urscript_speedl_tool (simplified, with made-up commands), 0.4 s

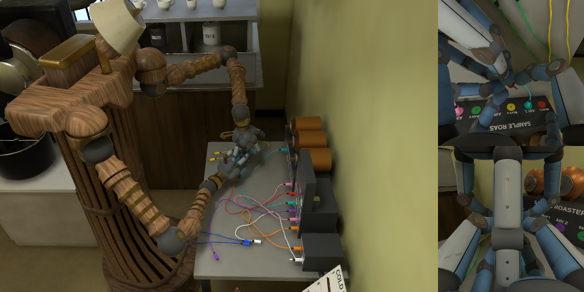R 82 1208 1374, 68 -9 73, 56 70 -44, 8, tips 0 -16 179, 12 0 179, 0 11 179, -15 1 179. L 97 1203 1395, 15 98 16, -73 0 68, 22, tips 0 21 163, 126 0 172, 0 -20 163, -127 0 171. Base. Camera 1328, -3 64 77, 100 5 0

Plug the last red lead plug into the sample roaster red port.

right: speedl(in_tool([0.000, 0.000, 0.000, 0.00, 0.00, 0.00]), a=5)
right: rq_move(255)
right: set_thumb([0.000, -0.003, 0.002])
right: set_index([0.004, -0.001, 0.007])
right: set_middle([-0.001, 0.008, 0.006])
right: set_ring([-0.006, -0.003, 0.007])
left: speedl(in_tool([0.000, 0.000, 0.000, 0.00, 0.00, 0.00]), a=5)
left: rq_move(225)
left: set_thumb([0.000, -0.006, 0.003])
left: set_index([0.036, 0.000, -0.028])
left: set_middle([0.000, 0.000, 0.000])
left: set_ring([-0.020, 0.000, -0.015])
set_base([0.000, 0.000, 0.000])
